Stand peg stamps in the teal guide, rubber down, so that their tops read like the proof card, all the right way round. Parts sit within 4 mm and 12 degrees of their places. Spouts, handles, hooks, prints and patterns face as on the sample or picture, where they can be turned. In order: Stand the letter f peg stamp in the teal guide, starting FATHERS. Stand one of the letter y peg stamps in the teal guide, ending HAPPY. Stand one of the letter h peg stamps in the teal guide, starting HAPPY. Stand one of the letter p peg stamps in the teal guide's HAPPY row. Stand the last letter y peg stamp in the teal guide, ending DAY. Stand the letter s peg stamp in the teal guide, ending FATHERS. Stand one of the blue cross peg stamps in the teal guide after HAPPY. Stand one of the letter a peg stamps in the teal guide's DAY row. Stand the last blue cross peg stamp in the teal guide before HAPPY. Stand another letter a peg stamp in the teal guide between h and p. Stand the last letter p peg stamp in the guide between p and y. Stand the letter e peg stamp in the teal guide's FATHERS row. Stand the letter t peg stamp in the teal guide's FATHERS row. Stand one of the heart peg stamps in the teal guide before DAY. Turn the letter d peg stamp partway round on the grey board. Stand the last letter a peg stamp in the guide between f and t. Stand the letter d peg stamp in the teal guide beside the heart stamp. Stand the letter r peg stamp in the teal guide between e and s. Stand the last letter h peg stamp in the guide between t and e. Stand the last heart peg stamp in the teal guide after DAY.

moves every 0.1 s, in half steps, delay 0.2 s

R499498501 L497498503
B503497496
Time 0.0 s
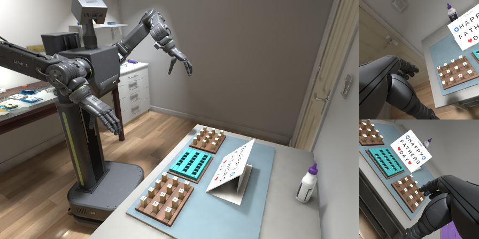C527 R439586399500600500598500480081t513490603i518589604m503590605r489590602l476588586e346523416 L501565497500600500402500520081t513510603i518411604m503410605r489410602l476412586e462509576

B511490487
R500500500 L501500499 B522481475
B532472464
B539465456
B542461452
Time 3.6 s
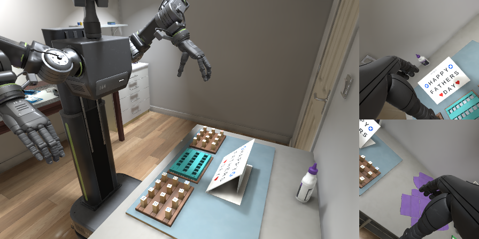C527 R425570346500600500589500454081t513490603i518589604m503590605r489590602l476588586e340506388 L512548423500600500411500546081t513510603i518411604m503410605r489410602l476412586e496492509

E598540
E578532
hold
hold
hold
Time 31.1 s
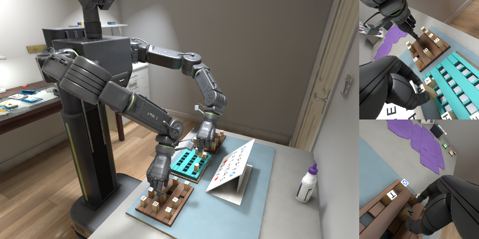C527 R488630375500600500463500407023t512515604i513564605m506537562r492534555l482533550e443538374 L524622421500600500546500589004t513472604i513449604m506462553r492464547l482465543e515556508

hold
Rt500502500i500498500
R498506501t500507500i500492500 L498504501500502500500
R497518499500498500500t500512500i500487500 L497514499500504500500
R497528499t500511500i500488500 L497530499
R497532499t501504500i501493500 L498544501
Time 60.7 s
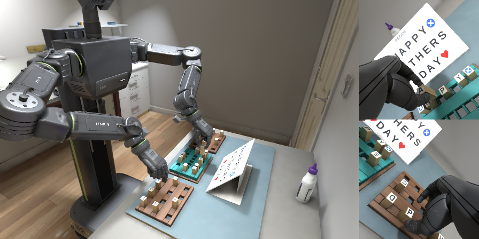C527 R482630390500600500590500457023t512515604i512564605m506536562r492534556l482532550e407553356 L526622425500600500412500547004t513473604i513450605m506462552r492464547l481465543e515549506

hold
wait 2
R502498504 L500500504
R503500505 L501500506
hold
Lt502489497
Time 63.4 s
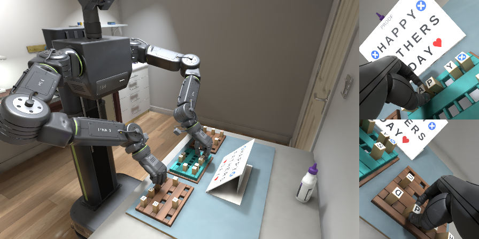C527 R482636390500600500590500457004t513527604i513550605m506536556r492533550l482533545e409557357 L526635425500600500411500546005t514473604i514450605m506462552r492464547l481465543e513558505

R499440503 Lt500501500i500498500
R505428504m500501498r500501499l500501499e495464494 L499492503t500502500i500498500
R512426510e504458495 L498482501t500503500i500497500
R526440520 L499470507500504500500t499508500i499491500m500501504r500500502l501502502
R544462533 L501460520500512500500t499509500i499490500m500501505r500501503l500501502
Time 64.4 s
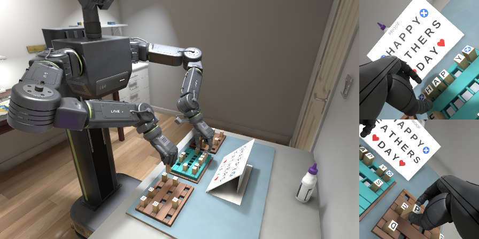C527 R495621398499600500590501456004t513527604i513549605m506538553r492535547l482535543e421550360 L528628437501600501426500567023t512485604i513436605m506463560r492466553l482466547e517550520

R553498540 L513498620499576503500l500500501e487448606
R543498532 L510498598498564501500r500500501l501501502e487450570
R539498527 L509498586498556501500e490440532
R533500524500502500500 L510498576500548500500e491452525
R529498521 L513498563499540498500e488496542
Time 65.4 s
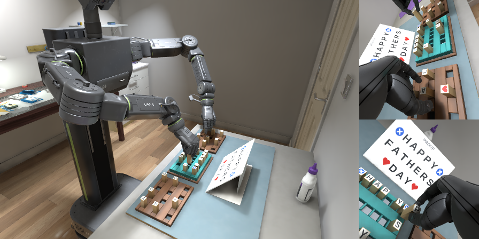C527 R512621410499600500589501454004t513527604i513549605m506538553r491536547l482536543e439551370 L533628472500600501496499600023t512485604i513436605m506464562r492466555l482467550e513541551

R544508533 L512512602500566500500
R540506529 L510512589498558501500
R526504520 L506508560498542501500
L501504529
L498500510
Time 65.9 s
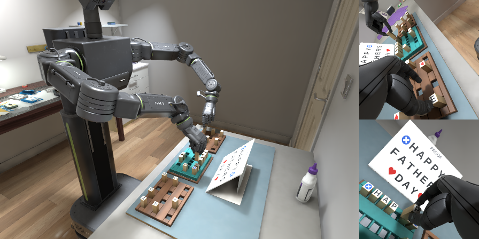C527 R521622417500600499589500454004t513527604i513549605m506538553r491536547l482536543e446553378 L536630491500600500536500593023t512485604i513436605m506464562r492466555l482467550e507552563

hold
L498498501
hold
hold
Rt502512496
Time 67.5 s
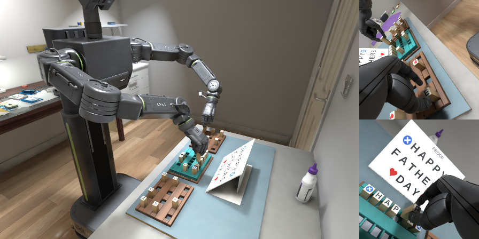C527 R521624416500600499588500453004t513527604i513550605m506538553r491536547l482536543e447554378 L536632492500600500539500592011t513478604i513444606m506464562r492466555l482467550e507553562

R497544499 L497512499t500501500i500503499
R496538497 L497504499t500497499i501508498m500500499l500500499
R497530499 Lt501491497i502510496m500500497r500500498l500500498
R497518499 Lt502488496i502511496
Lm500500497r500500497l501500498
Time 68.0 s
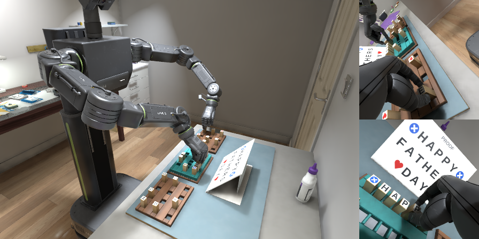C527 R521634416500600500588500452004t513527604i513550605m506538553r491536547l482536543e447561380 L536636492500600500540500592005t512474604i513451605m506464561r492466555l482467549e507555561

Lt501488497m500500497l501500498
Lr500500498
R497500499 Lm500500497r500500498l500500498
hold
Rt501505498i501494498 L497494499m500500497r500500498l500500498
R497498499t499500500i500499500 L497482499
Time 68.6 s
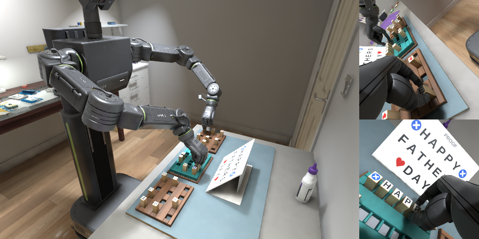C527 R521635416500600500588500452004t513527604i513550605m506538553r491536547l482536543e447562381 L536636492500600500540500592004t513474604i514451605m506463557r492466551l483467546e507555561

Rt500499500i500501500e506492503 L497464499m500500498r500499498l500499499
Rt500499500i500502500 L497440499
R497492499t501498500i500502500 L494428489500496500500
R497482499t500498500i499503500 L488426472500484500500t502489496m500499499r499499499l500499499e498464510
R495470494500506500500t500492500i500509500m500499504r500499503l500498502 L478442440500464500500e505462497
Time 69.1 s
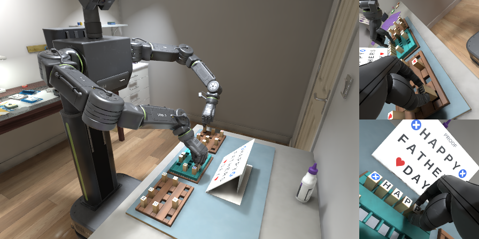C527 R521635416500600500588500452007t513525604i513552606m506538553r491536547l482536543e447561381 L536631492500600500540500592004t513473604i513451605m506463554r492466549l482466544e507553563

R490458485500514500500t500491500i500511500m500500505l500499502 L467464402502440499500
R482460466500532500500t500493500i500508500m499500506r501498504l501498504 L458482380500428500500
R472472447500554500500m499500505r500499505e501468493 L454490377497426499500r500499499
R463484429500570500500m500499504l500500501e508452498 L453494384497432499500e534480426
R455492413498588501500m500500503l500500501e516434505 L451496379497430499500e527526423
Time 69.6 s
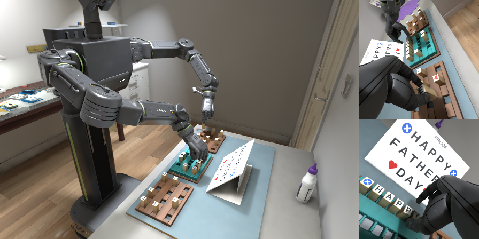C527 R520629414500600500584500446021t513516604i513563606m506537557r491534550l482534545e446558379 L532621478500600502512498599004t513473604i513451605m506462553r491465548l482465543e508545561

R445496394498608501500r500500502l500500501e520428512 L450498366497420499500
R439498378499624503500m500500501e524428519 L451498350495410498500
R435500367498632501500l500500501e521432523 L451496341494404497500
R436504369498632501500l500500501e521452523 L449498342494404497500e508560316
R436510373498630501500l500500501e516478519 L448504349495406496500e489548301
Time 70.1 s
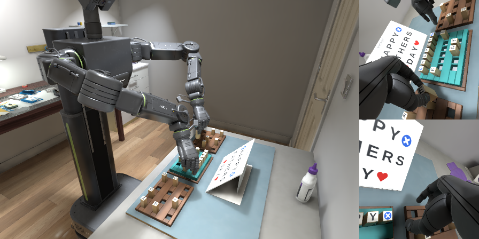C527 R509628393500600501524501403023t513515604i513564606m505537562r491534555l482533548e449543380 L521621449499600503453497588004t513473604i513451605m506462553r491464547l482465543e516551535

R448510396498608501500l501500501e510502511 L454504377496422497500e478522322
R462508427498578501500e505514504 L464504413498444496500e476500366
R476504458498544501500 L477502451499468498500e481490415
Rl500500501 Le490492458
R495500496498508501500 L497498495499494498500
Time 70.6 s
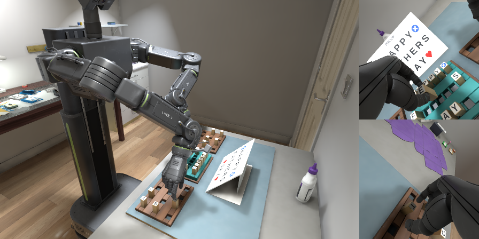C527 R499630370500600501450501414023t513515604i513564606m505536562r491534555l482533549e451541381 L513622422499600500413499550004t513473604i513451605m506462553r491464547l482465543e514555503

hold
hold
hold
hold
hold
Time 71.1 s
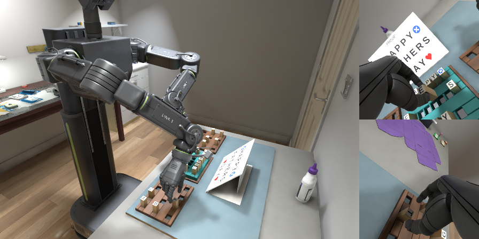C527 R498630369500600500445500417023t513515604i513564606m505536562r492534555l482533550e451542382 L512622421500600500411500546004t513473604i513451605m506462553r491464547l482465543e513555501

R499498503 L500500504
hold
R499498503
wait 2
R498508501t500503501i500496500 L499506503e499494494
R498518501t500509501i500490500 L501516502e497498490
R498528501t500512500i500487500 L501532502e496498488
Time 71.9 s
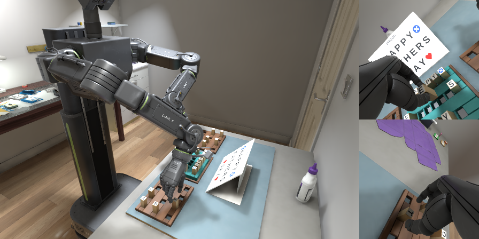C527 R498630369500600500445500417022t513515604i513563606m505536562r492534555l482533550e451542382 L512622421500600500411500546004t513473604i513451605m506462553r491464547l482465543e513554501

R498528501t500506499i500495499 L501544502e494512488
R498522501t500507498i501493498m500500499r500500499l500500499 L499548503e493516486
R498512501t499501500i500497500m500501500r500500501l501500500 L499544503e493524490
Rt500498500i500501500 L496538502e493528495
Rt500502499i500498499r500501500 L496528502e494532501
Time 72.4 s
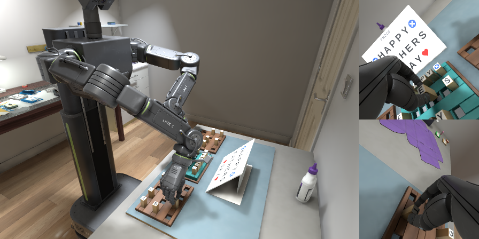C527 R498636369499600500445500417005t513526604i513551605m505537562r492534555l482533550e452546383 L513630421500600500411500546004t513473604i513451605m506462553r491464547l482465543e512556499

Rt501507498i501493497m500499498r500500498l500500498 L498518501
Rt501512497i502489497m500500497
Rr500500497l500500498
Rm500500497l501500498
Rr500500498
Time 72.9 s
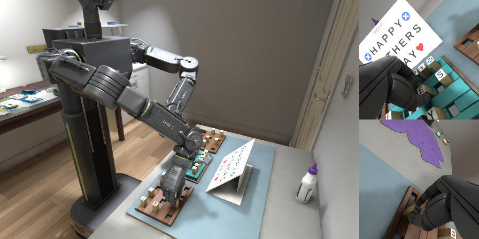C527 R498636369500600500445500417004t513527604i514550605m505537560r492534554l482533548e452546383 L512635421500600500411500546004t513473604i513451605m506462553r491464547l482465543e511560499

Rm500500497r500500498l500500498 L499500503
Ri501490496r500500498l500500498
Lt501491498i501507498
R497488504m500500498r500500498l500500498 L498498501t500497499i500503499
R497474504 Lt500501500i500499500
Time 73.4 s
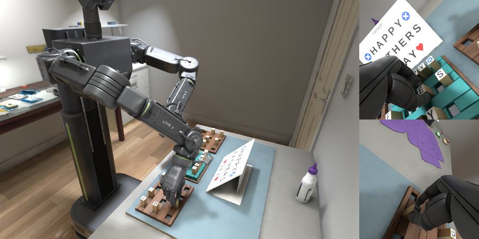C527 R498636369500600500445500417004t513527604i514550605m505537556r492534550l482533545e452546383 L512635421500600500411500546005t513473604i513451605m506462553r491464547l482465543e511560499

R498452501 Lt500501500i500499500
R499432503500498500500m500500498r500501498l500501499e495450496 L498496501t500502500i500498500
R499426507500490500500e494440497 L499488503t500502500i500498500
R503430519500476500500 L499476503t500506500i500493500m500500501r500501501l500500501
R510450537500446500500 L499464507500504500500t500509500i500489500m500500502r500502503l501502502
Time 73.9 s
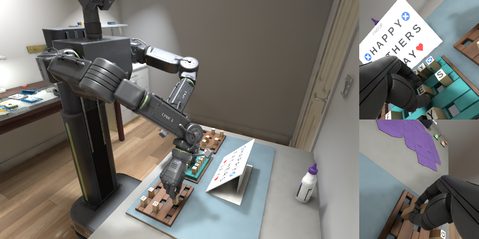C527 R498628369500600500445500416004t513527604i514550605m505537554r492534548l482534543e451541382 L512635421500600500411500546008t513476604i513448605m506462553r491464547l482465543e511560499

R516472557500416500500 L500458513500510500500m500502506r500501505l500501504
R521488575500390500500r500501499l500501499e493456504 L507466530500524500500m499501507l500501503
R523496587500372500500e483472489 L511478548500540500500m499501506r500500502
R524500594500364500500e470500468 L517488568500558500500m500499504r500500502l500500501
R526500597502360499500e453536443 L520494582500570500500l500500501
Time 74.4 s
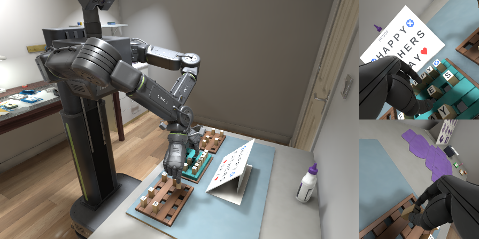C527 R502620381500600500504500400004t513527604i514550605m506537553r492535547l482535542e448528381 L513628425500600500417500556022t513485604i513437605m505464560r492466552l482467547e514555506

R526500597502358499500e444562435 L521496588500578500500i500499500r500500502l501500501
R528496593501358497500e441566438 L521498593501580502500r500500502l501500501
R527496592501358497500e456546458 L522500594501582502500l500500501
R527496587501364497500e471530475 L520500591501578502500l500500501e497428564
R521496570501390497500 L517498572498562501500l500500501e495434539
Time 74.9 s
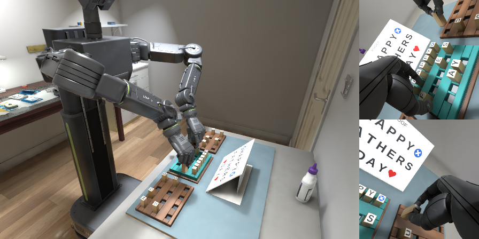C527 R508621401498600500587501451004t513527604i514550605m506537553r492535547l482535542e438536370 L518628443500600501459499591023t513485604i513436605m506463562r492466555l482467548e517546529

R515498551503420496500 L513496552498544501500e496440509
R511498535503442496500e504500503 L510498536498532501500l500500501e496444488
R509498529502454499500e506504503 L507498530501528502500e496446475
R508500528502458499500e507506505 L505498527500524500500e497460481
R506500529502458499500e511504508 L506498524499524498500e499508519
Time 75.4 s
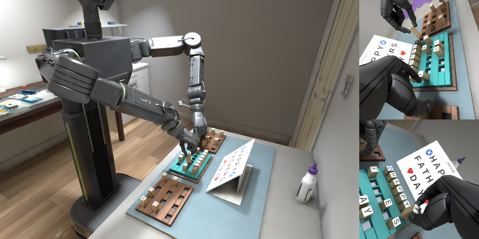C527 R511620412500600499599500511004t513527604i514550605m506537553r492535547l482535542e438537369 L521628454499600500493500600023t513485604i513436605m506463562r492466555l482467550e516534533

R508500532502452499500e520492517 L506500529501526497500l501500500e497560567
R509500538500442500500e534478530 L507500539500532500500e491594595
R514500545500434500500e534492530 L512500550500538500500e482590591
R516498548499428498500e521542514 L515502555500542500500
R516500553501420497500 L513506556500548500500
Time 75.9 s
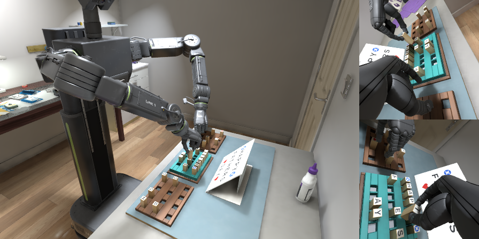C527 R513621419499600500588501547004t513527604i514550605m505537553r492535547l482535542e442535373 L523628461500600500513500599023t513485604i513436605m506463562r492466555l482467550e515542544

R514506558502412499500t502510497i501491497r499501500 L512512557500552500500
R511508551504422498500 L509512547498544501500
R506506537504444498500 L507510535498532501500
R502502521504468498500 L503506519
hold
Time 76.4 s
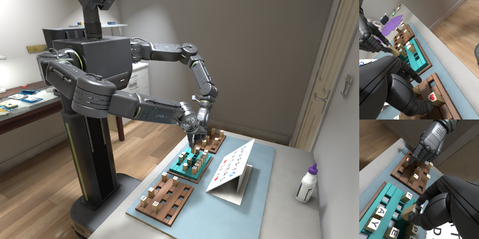C527 R517622429499600499555501584004t513527604i513550605m506537553r491536547l482535542e445549376 L526629471500600500542500591023t513485604i513436605m506463562r492466555l482467550e512551551

hold
hold
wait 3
R496498497
R495500496
L497498499
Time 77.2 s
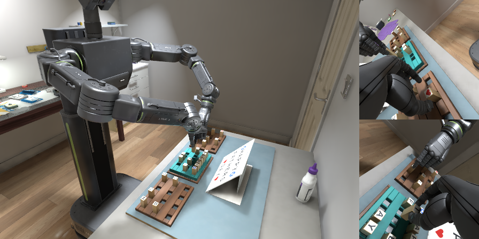C527 R517622431500600501546500589004t513527604i513550605m506537553r491536547l482535542e446554377 L526630473499600500546500589023t513485604i513436605m506463562r492466555l482467550e512552552

hold
hold
R498506501 L497508499501502497500
R501516502498498501500 L496520497t500494500i500506500
R501532502 L496530497500502500500t500489500i500511500
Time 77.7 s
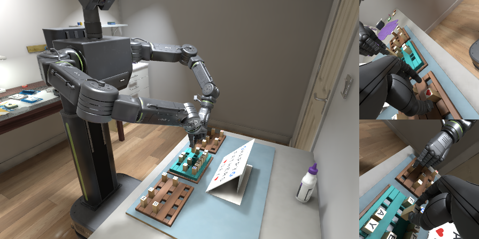C527 R517623430500600500546500589004t513527604i513550605m506537553r491536547l482535542e446554377 L526631473500600500547500588023t513485604i513436605m506463562r492466555l482467550e512552552

R498544501 L497530499t500489500i500511500
R498546501e505528513 L497522499t500491500
R497544499e505526513 L497512499t500498500i500504499
R497536499e504522512 Lt500502500i500502500
R496530500e503520510 Lt500498499i500504499
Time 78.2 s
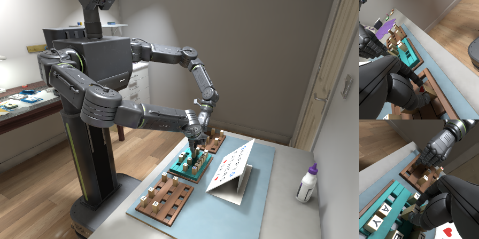C527 R517630431499600500546500589004t513527604i513550605m506537553r491536547l482535542e447558379 L526636472500600500547500588006t513473604i513447605m506463562r492466555l482467550e512555550

R496520500 Lt501493498i501507498m500500498r500500498l500500499
Lt501489497i502511496m500500497l500500498
Lr500500498
Lm500500497r500500498l501500498
R498500501 Lr500500498l501500498
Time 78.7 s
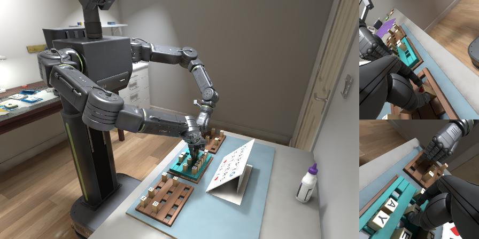C527 R517635430500600500546500589004t513527604i513550605m506537553r491536547l482535542e447561381 L526636472500600500547500588004t513473604i513450605m506463560r492466553l482467548e512556550

Lt501490497m500500497r500500498
Rt500505499i501495499 L498494501r500500498l500500498
R497498499t499500500i500500501 L498482501
Rt500499500i500501500 L498464501m500500498r500500498l500500498e501478506
Rt500498500i500501499 L497442499e502466508
R498492501i500502499 L496428497500494500500
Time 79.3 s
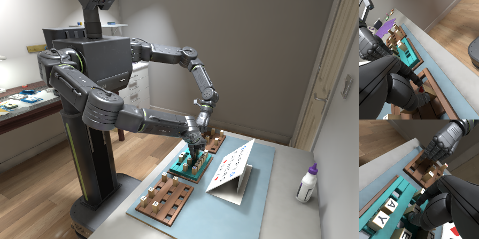C527 R517635430500600500546500589006t513526604i513551606m506537553r491536547l482535542e447561381 L526635473500600500547500588004t513473604i514450605m506463556r492466550l482467545e512554551

R498482501t501497500i500503500 L495426494500486500500m500500498r500499498l500499499
R496470500t500492500i499509500m500500503r500499503l501498502 L493440486502462499500
R494458497t499491500i499510500m500500505l501498504 L487464475502432499500
R488460490m500500505r500498506l500499503 L483482468502414499500e503440489
R485472483m500500505r500500503l500499505e486482482 L481492467498414501500e505450484
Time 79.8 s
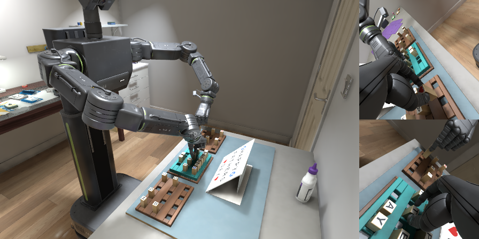C527 R517633431500600500546500589012t514522604i513556605m505537554r491536547l482535543e447560380 L526623472500600500540500592004t513473604i514450605m506463553r492465548l482466543e512547554

R481484481m500499504r500500503e484488481 L479494468496420502500e507486492
R477492478m500499503e478490480 L479496468496420502500
R468496469m500500502r500500502e470494473 L479498464497404499500
R458496459i500501500l500500501e462494466 L481496456498384496500
R449498450e453498461 L482494448495368496500
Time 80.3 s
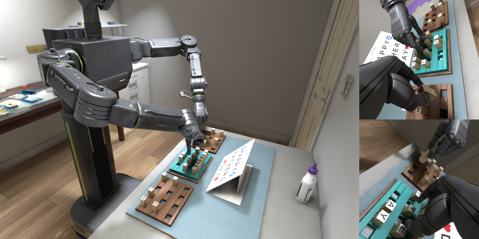C527 R514627428500600500546500589022t512515604i512563605m505536561r491535553l482532549e444556376 L522621466499600502482498598004t513473604i514450605m506463553r492465547l482466543e512541553

R446498444r500499501e447496460 L480492445495360496500e525556383
R444500444e446496461 L475494443496360497500e529502339
R444500444e445496463 L471498445499360498500e519414276
R444498444e441498465 L476496449502360495500e488360243
R444498444e440498468 L484494456505358493500e451360250
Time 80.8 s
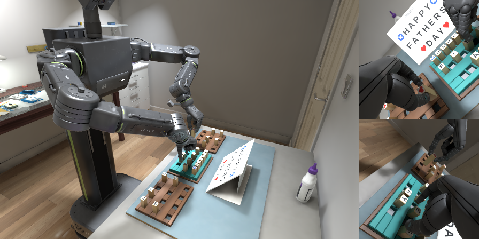C527 R504627416500600500546500589023t512515604i512564605m505537562r491534555l482532550e432554366 L517621454497600500408497538004t513473604i514450605m506463553r492465547l482466543e517549527

R445500445e442500471 L487490457505358493500e424396285
R445504447500500500500e444500475 L482492457503360494500e414442322
R451510453 L481498458503372496500e417472358
R458514459 L480502461502388499500e427494389
R469514471 L484502470500418500500e447506424
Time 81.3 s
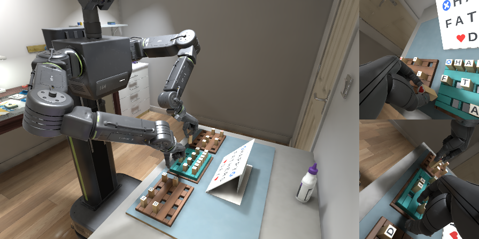C527 R492628404500600500546500589023t512515604i512564605m505537562r491534555l482532550e419554360 L513621444499600500418499443004t513473604i514450605m506463553r492465547l482466543e505529485

R480512483 L490502480500450500500e466506457
R490506494 L494500492500474500500
L497500499500490500500
hold
hold
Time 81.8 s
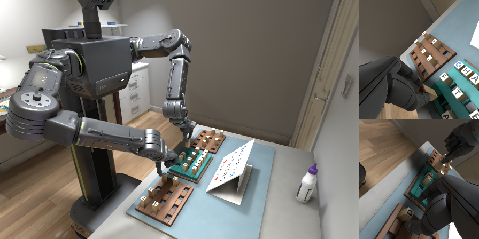C527 R487630399500600500546500589023t512515604i512564605m505537562r491534555l482532550e415555359 L510622439500600500453500412004t513473604i514450605m506463553r492465547l482466543e497529475

hold
hold
L500500504
R500498504 L501500506
R501498506
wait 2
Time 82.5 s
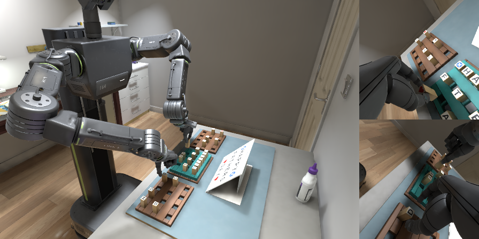C527 R487630399500600500546500589023t512515604i512564605m505537562r491534555l482532550e415555359 L511622439500600500454500411004t513473604i514450605m506463553r492465547l482466543e498529475

hold
R498508501t500502500i500499500 L498506505500498500500
R498520501t500508500i500493500 L499516507
R498528501t500512500i500489500 L499532507e506534499
R499530503500502500500t500511500i500490500 L500544504e506544499
R499522503t500502500i500496500 L499548503e505550497
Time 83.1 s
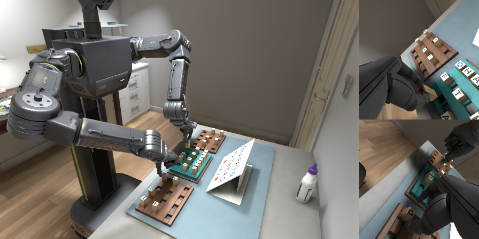C527 R487632399500600500546500589019t512517604i512562605m505537562r491534555l482532550e415555359 L511623440500600500454500411004t513473604i514450605m506463553r492465547l482466543e498530475

R499512503t501504499i501496499m500500499r500500499l501501499 L499544503e504546498
R499506503t501508498i501491498m500500497r500500497l501501498 L496538502e502540499
Rt501511497i502490497 L496530502
Rm500500497r500500498l501500498 L498520501
Rt501510497i502491497m500500497r500500498l500500498
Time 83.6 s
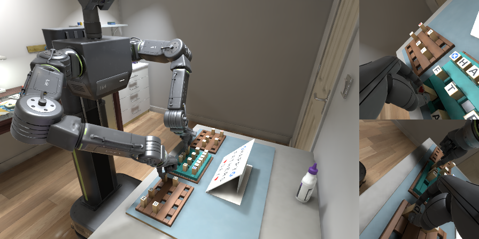C527 R487636399500600500547500589004t513527604i513552604m506537561r491534554l482533549e416558359 L511633440500600501454500411004t513473604i514450605m506463553r492465547l482466543e499539474

Ri501491497r500500498
Rm500500497r500500498l500500498
hold
Rm500500498r500500498l500501498
R499494503m500500498r500501498 Lt501495499i501505499
R499486503 L499498503t500501500i500501500
